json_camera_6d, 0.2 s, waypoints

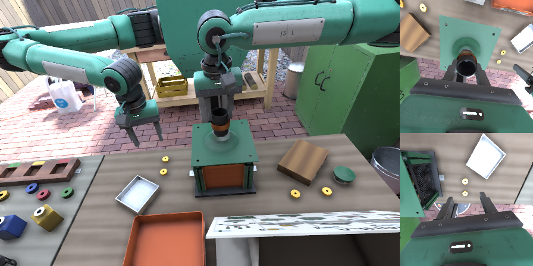R -159 19 608, 13 75 65, -97 23 -7, 65. L 55 -51 539, 12 74 66, -99 9 8, 44. Base. Camera 1392, -12 -75 -65
{"right": {"position": [-0.159, 0.019, 0.608], "rotation": [0.200, 0.626, -0.754, -0.972, 0.226, -0.070], "gripper": 0.065}, "left": {"position": [0.055, -0.051, 0.539], "rotation": [0.003, 0.664, -0.748, -0.993, 0.091, 0.077], "gripper": 0.044}, "base": [0.000, 0.000, 0.000]}

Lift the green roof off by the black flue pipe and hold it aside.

{"right": {"position": [-0.105, 0.016, 0.602], "rotation": [0.158, 0.636, -0.755, -0.979, 0.199, -0.037], "gripper": 0.065}, "left": {"position": [0.088, -0.065, 0.528], "rotation": [0.004, 0.662, -0.750, -0.993, 0.091, 0.076], "gripper": 0.034}, "base": [0.000, 0.000, 0.000]}
